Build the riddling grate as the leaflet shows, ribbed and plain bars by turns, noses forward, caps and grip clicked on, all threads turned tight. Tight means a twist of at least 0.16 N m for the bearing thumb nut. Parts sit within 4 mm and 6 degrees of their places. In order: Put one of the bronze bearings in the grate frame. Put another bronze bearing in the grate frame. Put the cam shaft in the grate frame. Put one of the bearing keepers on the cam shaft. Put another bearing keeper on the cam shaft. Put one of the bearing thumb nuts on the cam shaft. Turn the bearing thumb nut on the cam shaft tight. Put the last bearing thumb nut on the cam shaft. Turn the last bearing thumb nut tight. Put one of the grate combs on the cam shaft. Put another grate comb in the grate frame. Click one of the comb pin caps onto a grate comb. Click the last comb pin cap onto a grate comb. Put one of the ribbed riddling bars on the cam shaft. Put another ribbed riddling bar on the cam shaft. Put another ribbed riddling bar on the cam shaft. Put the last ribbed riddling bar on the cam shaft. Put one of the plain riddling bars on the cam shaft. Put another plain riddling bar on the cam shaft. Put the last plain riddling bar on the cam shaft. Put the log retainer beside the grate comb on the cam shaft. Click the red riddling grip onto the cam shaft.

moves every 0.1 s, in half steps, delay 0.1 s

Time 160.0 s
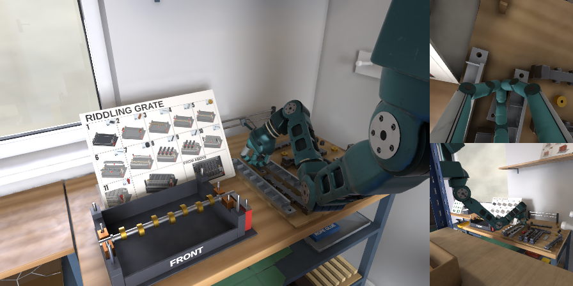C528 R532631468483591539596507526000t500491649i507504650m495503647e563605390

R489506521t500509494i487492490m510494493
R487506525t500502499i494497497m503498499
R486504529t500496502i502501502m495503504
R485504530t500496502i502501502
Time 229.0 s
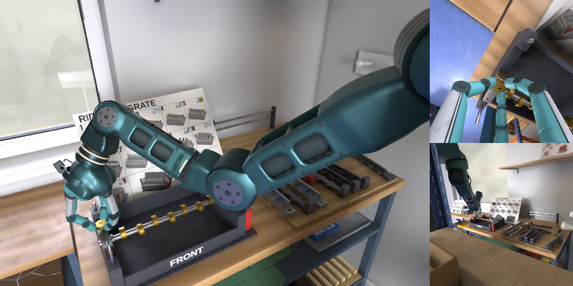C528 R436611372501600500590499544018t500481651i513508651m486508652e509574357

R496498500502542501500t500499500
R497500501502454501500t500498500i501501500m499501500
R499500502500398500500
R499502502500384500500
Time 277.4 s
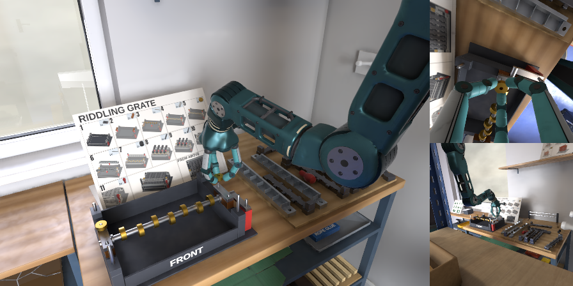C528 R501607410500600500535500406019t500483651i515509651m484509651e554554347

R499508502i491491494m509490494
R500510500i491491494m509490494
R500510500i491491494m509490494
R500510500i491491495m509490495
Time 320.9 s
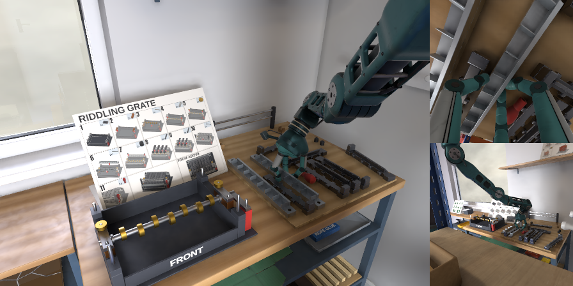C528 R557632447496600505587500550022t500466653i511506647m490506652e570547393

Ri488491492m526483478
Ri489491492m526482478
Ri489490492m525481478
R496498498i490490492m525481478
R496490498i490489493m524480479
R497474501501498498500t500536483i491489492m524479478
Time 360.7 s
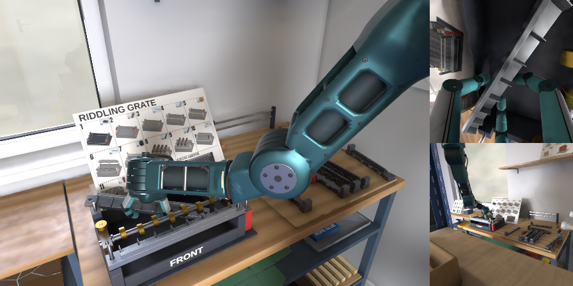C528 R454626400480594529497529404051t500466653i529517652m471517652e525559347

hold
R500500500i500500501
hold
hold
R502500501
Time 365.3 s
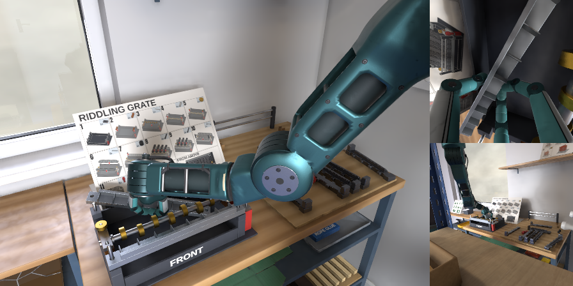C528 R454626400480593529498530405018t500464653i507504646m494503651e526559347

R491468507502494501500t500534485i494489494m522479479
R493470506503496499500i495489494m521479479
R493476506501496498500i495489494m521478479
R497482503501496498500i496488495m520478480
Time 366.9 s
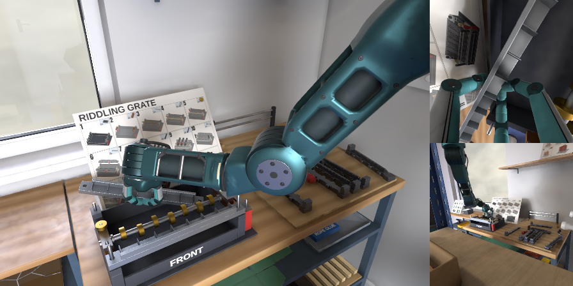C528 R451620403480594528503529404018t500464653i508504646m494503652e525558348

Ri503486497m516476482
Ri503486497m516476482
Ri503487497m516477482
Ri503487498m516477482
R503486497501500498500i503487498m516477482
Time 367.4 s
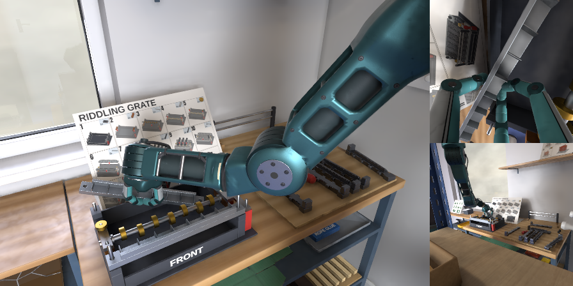C528 R451620403480594528503529404018t500464653i508505646m494503652e525558348

R503482497499500497500i503487498m516477482
R501480498497498497500i503486498m516477482
R500480500496498494500i503486498m516477482
R500476500495498491500i503486498m516477483
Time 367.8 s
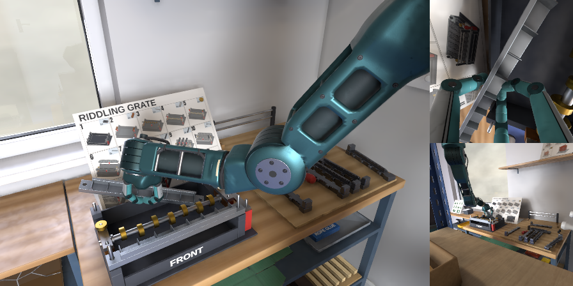C528 R451619403482595525505527404019t500464652i508505646m494504652e524558349

R500472500495500491500i503486498m516477483
R500470500494500489500i503486497m516477482
R500468500492498488500i503486497m516476482
R500464500493496486500i503486497m516476482
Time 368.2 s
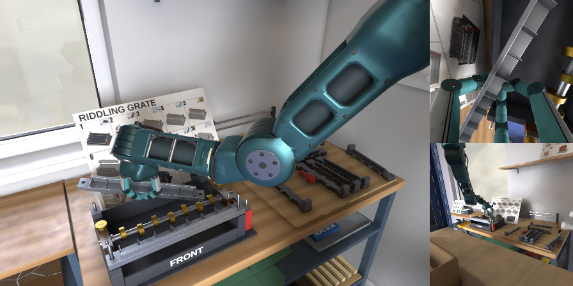C528 R451615403489597520507521402019t500464652i508505646m494504652e521555351

R502464501491496485500i503486498m516477482
R500460500489496485500i503486498m516477482
R502458501491494485500i503486498m516476482
R502458501493492486500i503486498m516476482
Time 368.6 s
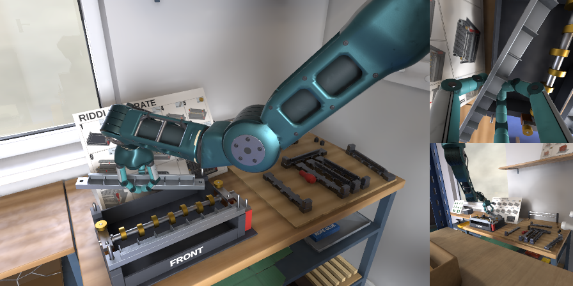C528 R451609403499599512512512401019t500464652i508505646m494504652e516551354

R506460502494488489500i503486497m516476482
R507462503495486491500i503486497m516476482
R513470506498482495500i503486497m516476482
R515482506499480497500i503486498m516476482
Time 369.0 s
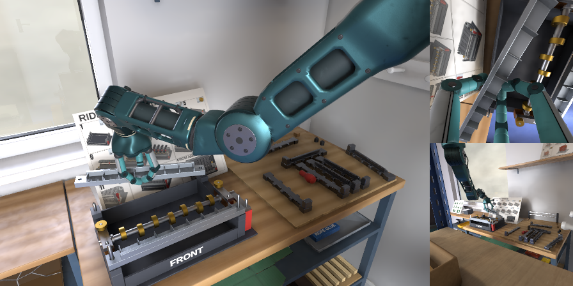C528 R452603404506600507521505402019t500464652i508505646m494504652e513548356

R517492505501480498500i503486498m516476482
R515494504502480501500i503486498m516476482
R513492506504482502500i503486498m516476482
R514494504502484501500i503486498m516476482
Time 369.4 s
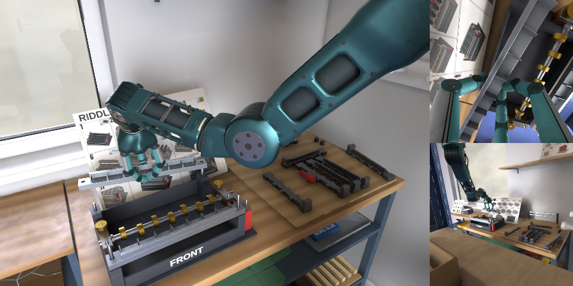C528 R455603405506600507535504407019t500464652i508505646m494504652e517551357

R512496503502486501500i503486497m516476482
R512498503502488501500i503486497m516476482
R510498502502490501500i503486497m516476482
R507496503502490501500i503486498m516476482
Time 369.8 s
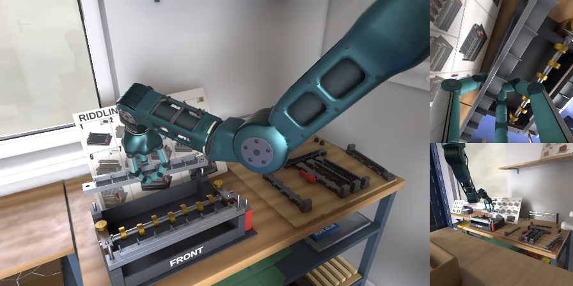C528 R457604406506600508544504410019t500464652i508505646m494504652e521553357

R506496501502492501500i503486498m516476482
R504494500i503486498m516476482
R504494500502498501500i503486498m516476482
Ri503486497m516476482
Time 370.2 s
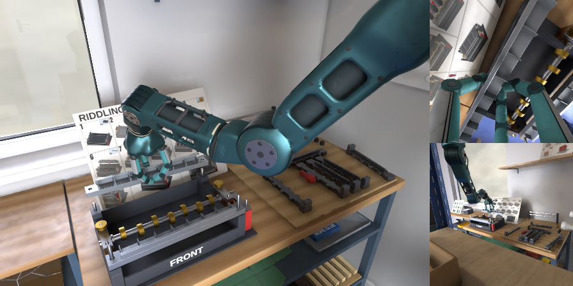C528 R458605407505600508548504413019t500464652i508505646m494504652e522554356

Ri503486497m516476482
Ri503486497m516476482
Ri503486498m516476482
R501490498502498501500i503486498m516476482
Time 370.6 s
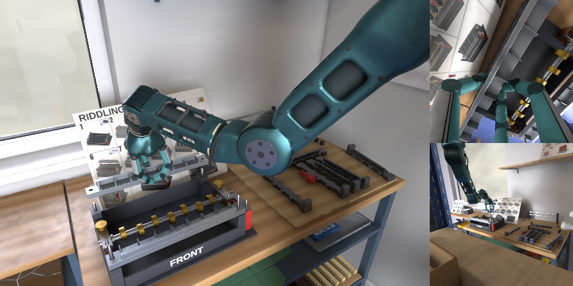C528 R458606407506600508549504413019t500464652i508505646m494504652e522555357

R501494498504498502500i503486498m516476482
R502500496504498500500i503486498m516476482
R502504496505498498500i503486498m516476482
R501502498505498498500i503486497m516476482
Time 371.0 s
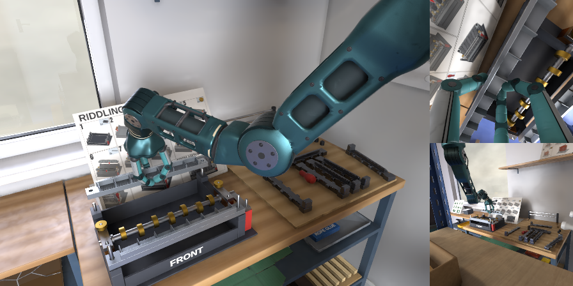C528 R458607407506599509550505413019t500464652i508505646m494504652e523555356

R501500498i503486497m516476482
Ri503486497m516476482
R501494498i503486498m516476482
R501490498502500501500i503486498m516476482
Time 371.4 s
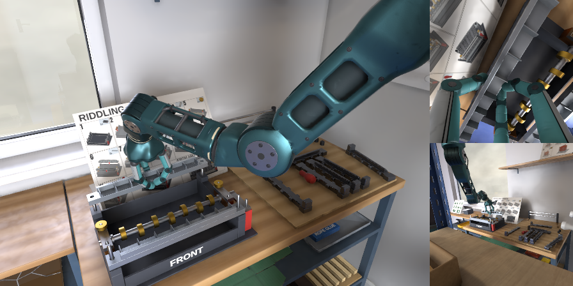C528 R458609407507599510550505414019t500464652i508505646m494504652e522555356

Ri503486498m516476482
Ri503486498m516476482
Ri503486497m516476482
Ri503486497m516476482
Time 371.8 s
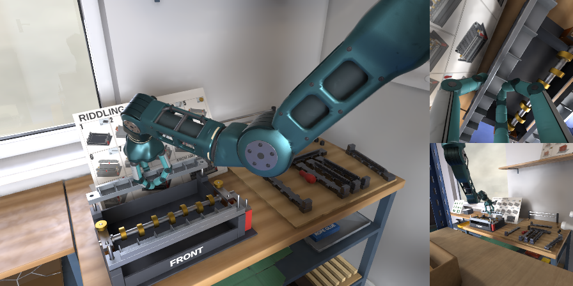C528 R458609407507599510550505414019t500464652i508505646m494504652e522555356

R503494499504500502500i503486497m516476482
R503500499i503486498m516476482
R503504499i503486498m516476482
R501502498i503486498m516476482
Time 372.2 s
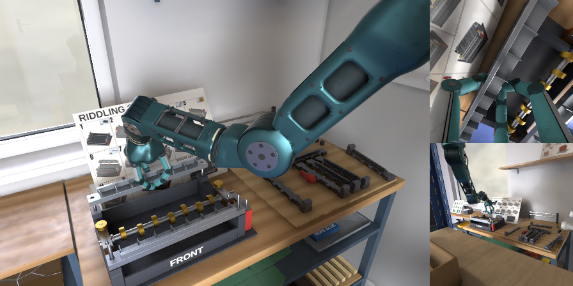C528 R458610407507599511551506414019t500464652i508505646m494504652e522555356

R501500498i503486498m516476482
R501500498504500502500i503486498m516476482
R503502499i503486497m516476482
R502504496i503486497m516476482
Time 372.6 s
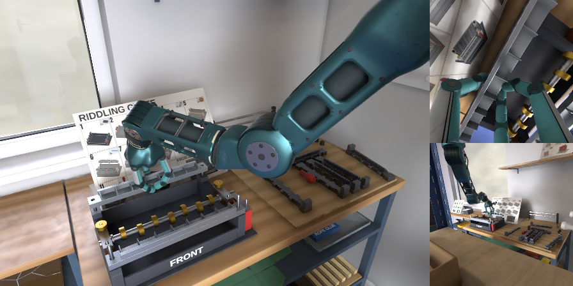C528 R458613407507599512550507414019t500464652i508505646m494504652e522555356

R501502498i503486497m516476482
R501502498i503486498m516476482
R503502499i503486498m516476482
R501502498i503486498m516476482
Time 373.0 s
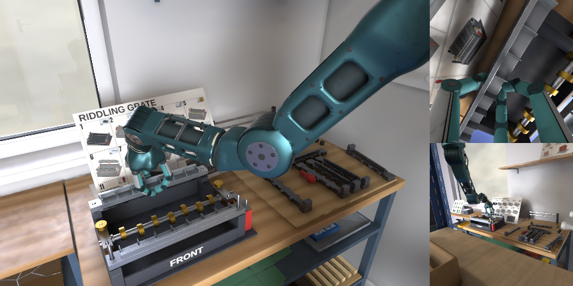C528 R458615407507599512550507414019t500464652i508505646m494504652e522555356

R501500498i503486498m516476482
R501500498i503486497m516476482
Ri503486497m516476482
Ri503486498m516477483
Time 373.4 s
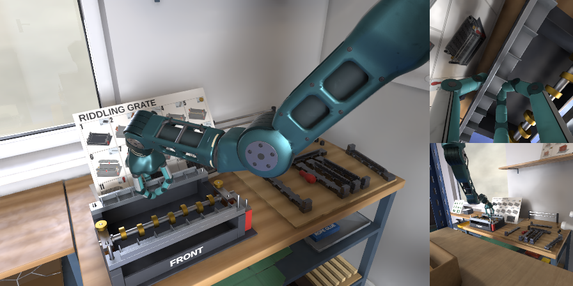C528 R458617407507599512550507414019t500464652i508505646m494504652e522555356

Ri503486498m516476482
Ri503486498m516476482
R503500499500500500500t500527489i500493499m515484487
Rt500510498i501497500m504494497
Rt500499500i501500500m499500500
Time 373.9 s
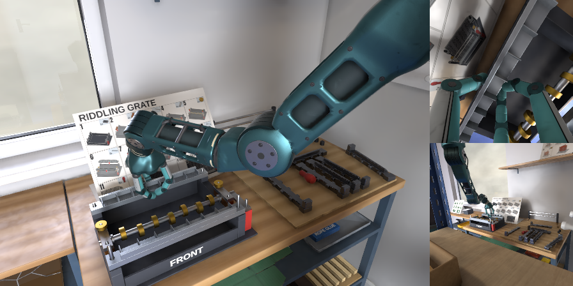C528 R458617407507599511550506414019t500464653i508505646m494503652e522555356

Rt500499500i502501500m499501500
Rt500499499i502501500m498501500
Rt500499499i503502500
Rt500496500i508505502m493504500
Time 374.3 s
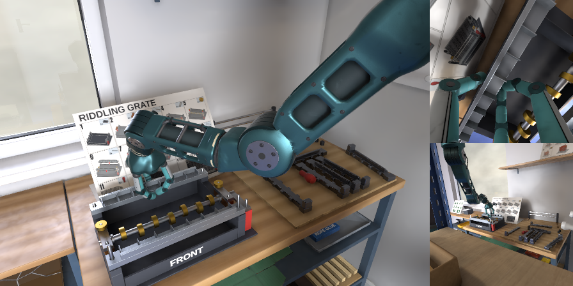C528 R458617407507599512550507414024t500460653i509505646m492505652e522555356

Rt500489500i518511505m482511500
Rt500487500i522513505m470517498
R501502498t500492500i519511504m475514500
Rt500499500i512507502m486508501
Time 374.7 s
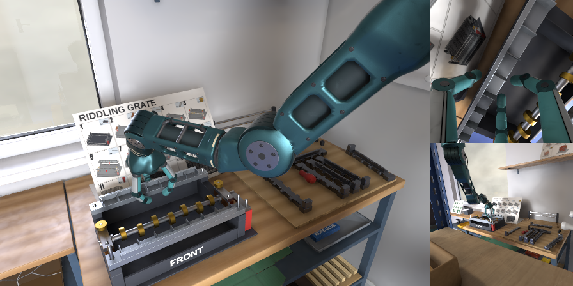C528 R458617407507599512550507414060t500449653i527516651m472516652e522555356

Rt500503500
Rt500505500
Rt500505500
Rt500505500
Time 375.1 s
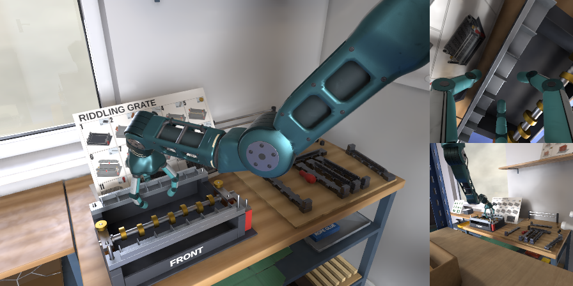C528 R458617407507599512550507414071t500452653i536521652m463521653e522555356

Rt500504500
R500496500t500504500
R500484500
R501470503500502500500t500503500i498499500m503498500
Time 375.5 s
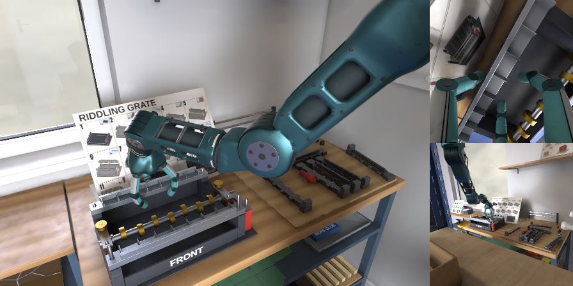C528 R458617407507599512550507414068t500457653i536521652m463521653e522555356

R509460508500514500500t500507500i493496500m508495500
R519456517500526500500t500512500i490494500m511494500
R525464524500542500500t500513500i490494500m511494500
R528478527498556499500t500498500i490494500m511493500
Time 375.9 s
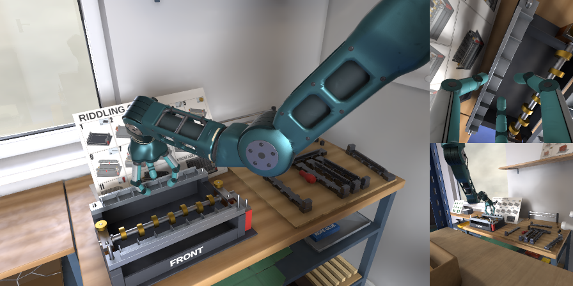C528 R461609409508599511539507408051t500466653i529517652m471517653e522555356

R525488528498564499500t500500499i495497500m505497500
R521492527500564500500t500510497i491495496m510494496
R520494524501564498500t500504500i498499500m503498500
R522494525500564500500t500506501i497498501m503498500
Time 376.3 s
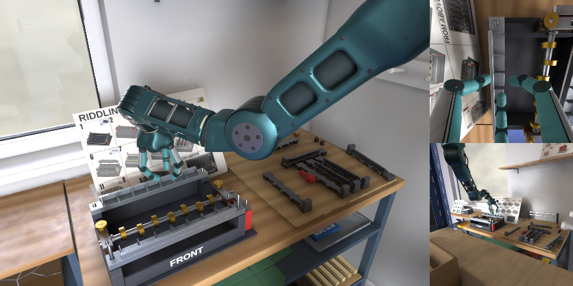C528 R466606414511599506495506400031t500473651i520511651m481511651e517549361

R522494525500566500500t500502501
R523496523501564503500t500504500
R525496522503564503500t500505500
R527498518504564506500t500509497i488493494m512493495
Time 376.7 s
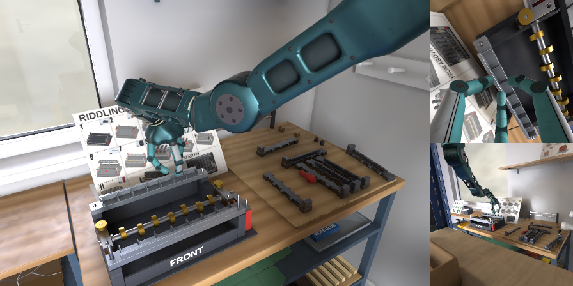C528 R471606419511599501451506413028t500476652i519511653m482510652e511540368

R526496520505564509500t500502500i499500500m500500501
R524496519504564511500t500500501m498501500
R524496521505564513500m494503502
R520498524506562516500
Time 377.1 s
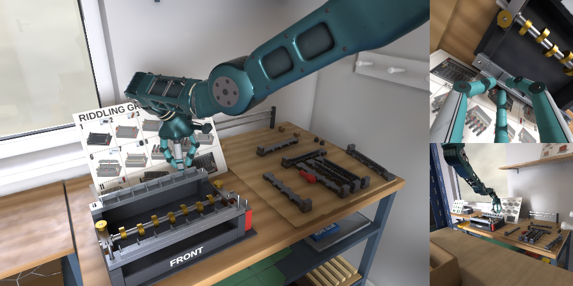C528 R476605423505600500416504445022t500479652i516509652m484509652e510535374

R518500529506562518500
R514498534505562519500
R510498537504560521500
R508498538503558523500
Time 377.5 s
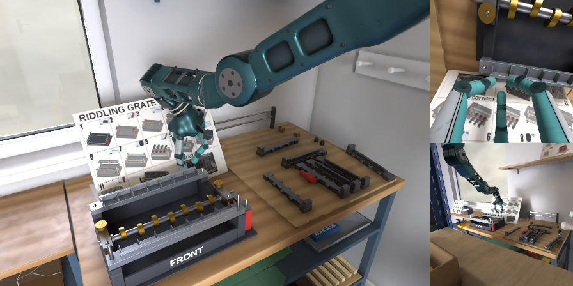C528 R479605429492600505401493487024t500479653i517510653m483510652e513533380

R508498538504560526500
R508498536502560525500
R513500532501560524500
R514498532498560525500
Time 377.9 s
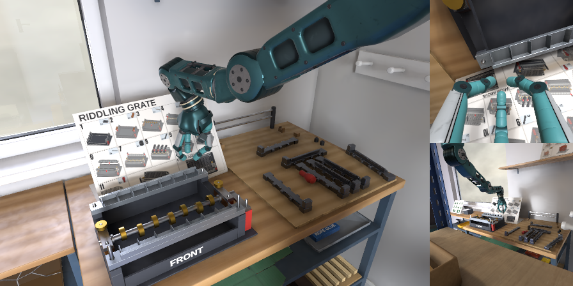C528 R480604437479597514407476529024t500479653i517510653m483510652e519534385

R520502528492558523500
R524500525489560521500
R524500521486560518500
R524500519482560516500
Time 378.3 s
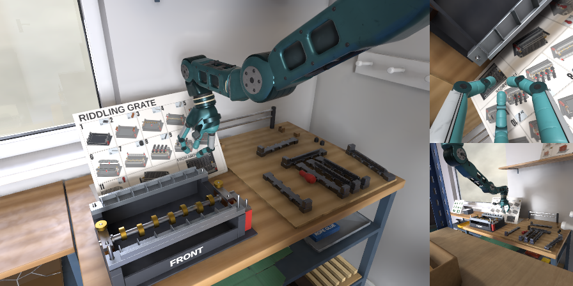C528 R484604443471594520433466566024t500479653i517510653m483510652e526535390

R524500519480558515500
R526500520481560514500
R528500516480560511500
R529500513478560510500
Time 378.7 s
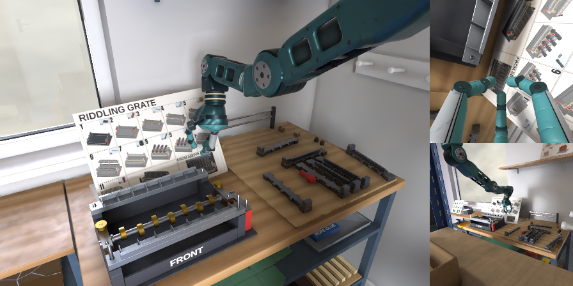C528 R489604447470593520471471591024t500479653i517510653m483510652e532535394

R533502510477560508500
R534502506476560505500
R533502505477560503500
R533502503478560501500
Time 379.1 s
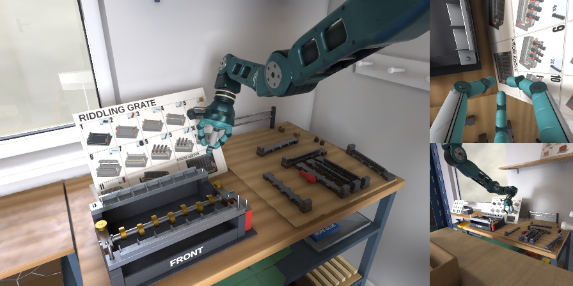C528 R496605449474595516514487598024t500479653i517510653m483510652e538536397

R533502503477560499500
R533502503477560497500
R531502504481562498500
R529504504486558498500
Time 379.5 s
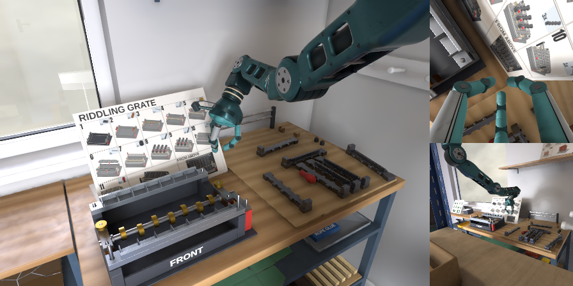C528 R503605449481598511555501584024t500479653i517510653m483510652e544538397

R519502502490538498500
R508500501
hold
hold
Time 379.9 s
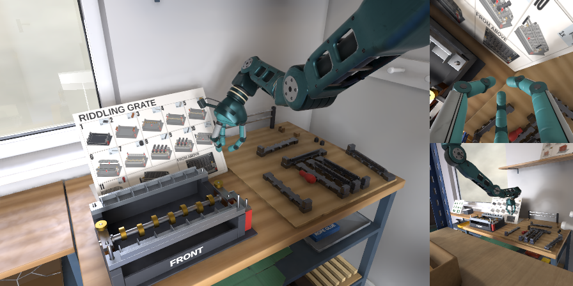C528 R506605450484598509572505569024t500479653i517510653m483510652e548542394

hold
hold
R499502502
hold
hold
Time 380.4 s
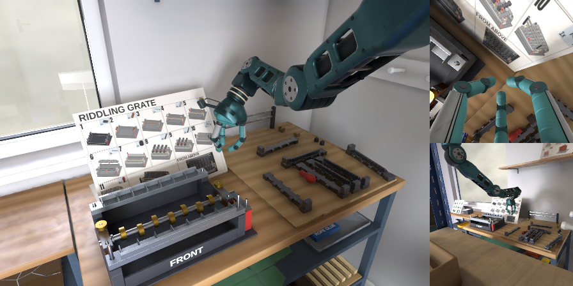C528 R506606450484598509572505569024t500479653i517510653m483510652e547542394

hold
R512502503498526499500
R524504506494552499500
R533506505492564499500
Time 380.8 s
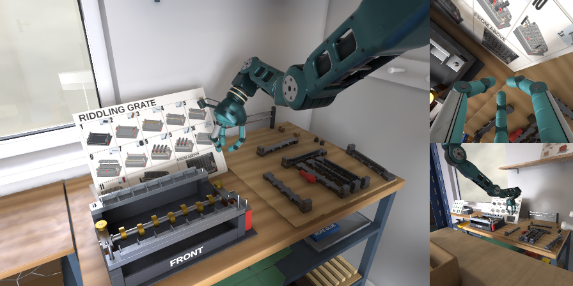C528 R506606451485598510576505564024t500479653i517510653m483510652e548543394

R534504506494566499500
R533506505498564499500
R530508506498564499500
R530510506500564500500
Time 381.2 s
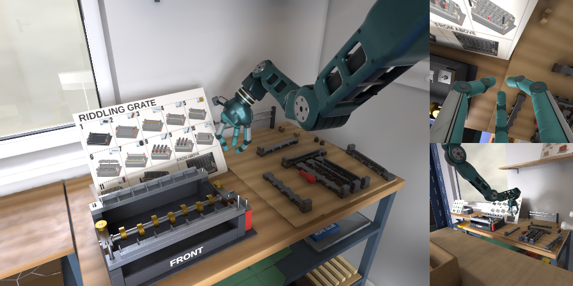C528 R513607452490599511597507523024t500479653i517510653m483510652e553552386

R530510506500566500500
R530510506500566500500
R530510506500564500500
R530514506501564498500
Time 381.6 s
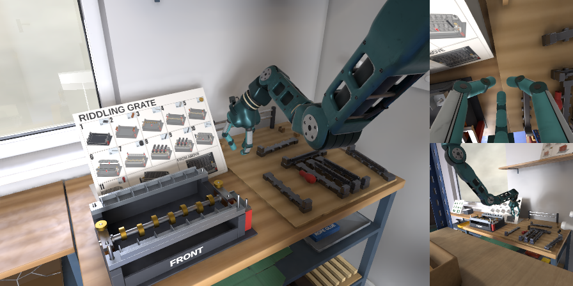C528 R520609453496599513597507476024t500479653i517510653m483510652e555557378

R527516507501564498500
R527518509500564500500
R527522507500562500500
R525528507501554498500
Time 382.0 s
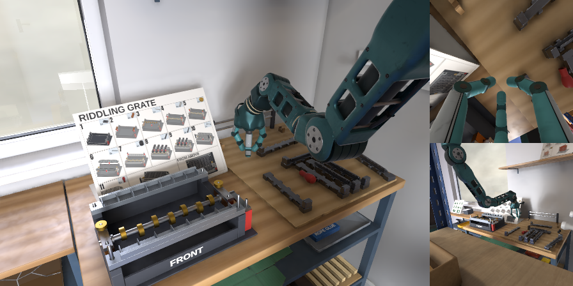C528 R526612455502599513576507435024t500479653i517510653m483510652e556560373

R521536507501544498500
R515538504500528500500
R509534504500514500500
R506522502
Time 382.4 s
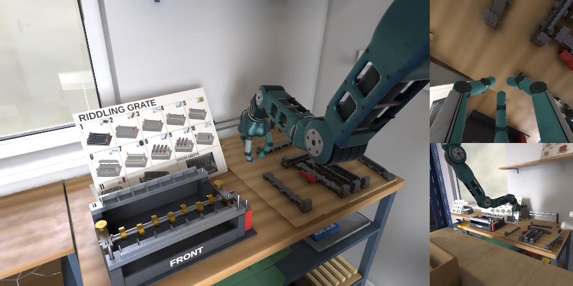C528 R531619456506599511552506415024t500479653i517510653m483510652e555561371

hold
hold
hold
hold
hold
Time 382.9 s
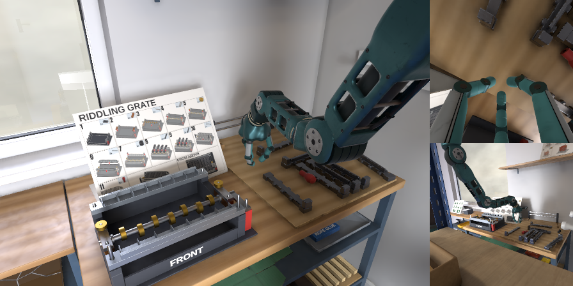C528 R531622457507599511550506414024t500479653i517510653m483510652e555561372

Re502508496
hold
Re501516498
R500498500e501518498
Re501522498
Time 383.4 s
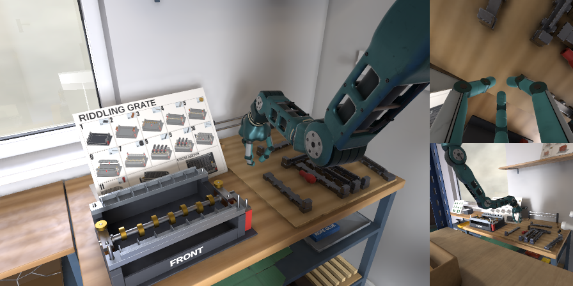C528 R531622457507599511550506414024t500479653i517510653m483510652e555562372

Re501522498
R500498500e500524500
Re500526500
Re499530502
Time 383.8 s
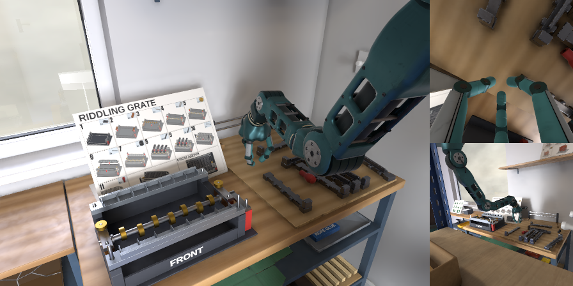C528 R531622456507599511550506414024t500479653i517510653m483510652e555567371

Re499532502
Re498534504
Re498534504
R500500500500500500500e498536506
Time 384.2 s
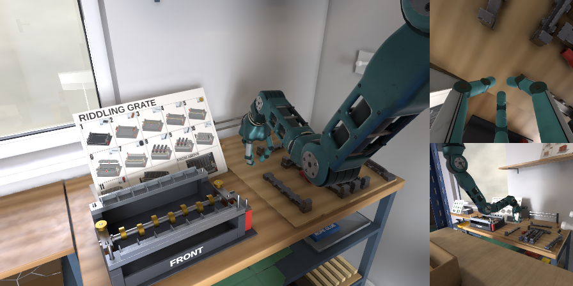C528 R531621456507599512550507414024t500479653i517510653m483510652e555574372

Re497536507
Re496536509
Re497536512
Re497536512
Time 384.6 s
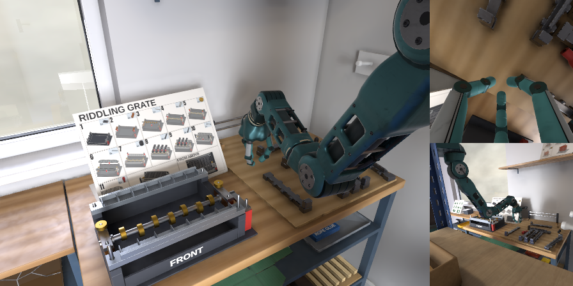C528 R531621456507599512550507414024t500479653i517510653m483510652e555582373

Re497536512
Re496534514
Re496534514
Re496532515
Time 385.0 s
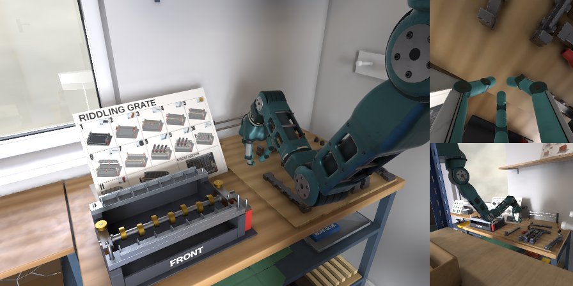C528 R531621456507599512550507414024t500479653i517510653m483510652e554589375

Re496532515
Re495532517
Re495532517
Re495530517
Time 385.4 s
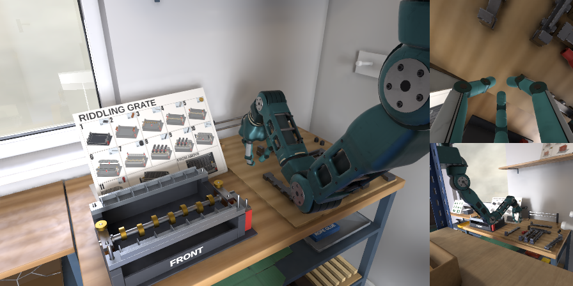C528 R531621456507599512550507414024t500479653i517510653m483510652e553596378

Re495528517
Re494528519
Re494528519
Re493528521
